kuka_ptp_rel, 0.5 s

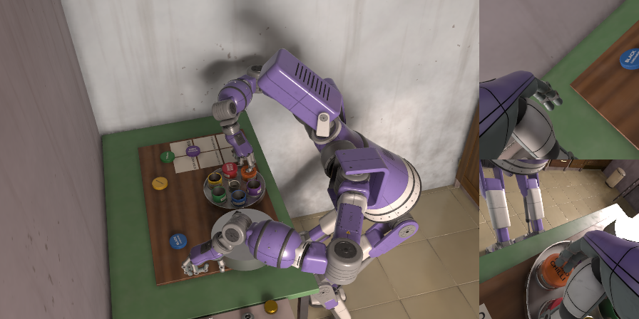R joints 112 66 -72 126 113 -85 -60, 360 -186 82, 10 -16 -98, -49 85 -19, 70, tips 15 4 124, 24 89 125, 6 89 125, -10 40 65. L joints 128 71 -89 107 76 -62 30, 559 301 116, 0 0 -100, -99 17 0, 79, tips 15 1 125, 24 -93 126, 6 -94 126, -10 -40 66. Torso joints 327. Base. Camera 572 1262 1396, -10 -74 -67, -98 18 -5

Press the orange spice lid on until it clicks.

R: PTP_REL {A1 -2.52, A2 0.65, A3 -0.96, A4 -0.81, A5 -2.20, A6 1.43, A7 -2.43}
R: SET_middle({middle_x 1.0, middle_y 0.6, middle_z 0.1})
L: PTP_REL {A1 0.00, A2 -0.36, A3 -0.02, A4 -0.30, A5 -0.04, A6 -0.09, A7 0.05}
L: GRIP(79.2)
